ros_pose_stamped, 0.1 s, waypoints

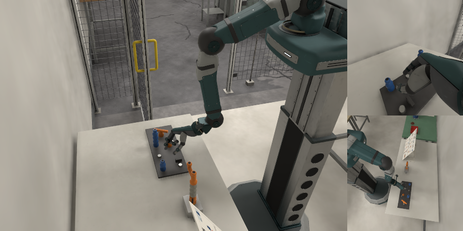R 533 -28 844, 59 45 -67, 61 -79 0, 20, tips 15 23 124, 15 71 125, 6 43 74. Camera 707 887 1740, -16 -78 -60, -98 22 -2
pose: {position: {x: 0.5329, y: -0.0277, z: 0.8445}, orientation: {x: -0.865, y: -0.292, z: -0.387, w: 0.133}}
gripper: {position: 0.0196}
thumb: {thumb_x: 0.0145, thumb_y: 0.0227, thumb_z: 0.1239}
index: {index_x: 0.0148, index_y: 0.0712, index_z: 0.1249}
middle: {middle_x: 0.0062, middle_y: 0.0432, middle_z: 0.0739}

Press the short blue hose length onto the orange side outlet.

pose: {position: {x: 0.5396, y: -0.0218, z: 0.8394}, orientation: {x: -0.865, y: -0.292, z: -0.387, w: 0.133}}
gripper: {position: 0.0193}
thumb: {thumb_x: 0.0147, thumb_y: 0.0226, thumb_z: 0.1239}
index: {index_x: 0.0147, index_y: 0.0709, index_z: 0.1248}
middle: {middle_x: 0.0068, middle_y: 0.0433, middle_z: 0.0726}
